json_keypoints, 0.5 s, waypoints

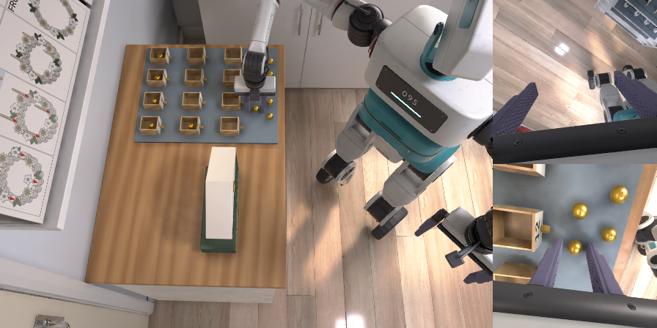R 333 -390 876, 0 0 -100, -74 68 0, 40. L 377 315 1184, 0 0 -100, 0 -100 0, 128. Base. Camera 801 175 2126, -23 -31 -92, -76 65 -3
{"right": {"points": [333.3, -390.3, 996.4, 355.2, -410.7, 876.3, 310.8, -370.0, 876.4]}, "left": {"points": [376.5, 314.7, 1303.6, 376.7, 240.7, 1183.6, 376.5, 388.7, 1183.7]}, "base": [0.0, 0.0, 0.000]}

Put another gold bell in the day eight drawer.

{"right": {"points": [333.3, -390.5, 994.8, 340.8, -397.6, 874.8, 325.2, -383.5, 874.8]}, "left": {"points": [376.3, 315.2, 1303.3, 376.5, 241.2, 1183.3, 376.2, 389.2, 1183.4]}, "base": [0.0, 0.0, 0.001]}
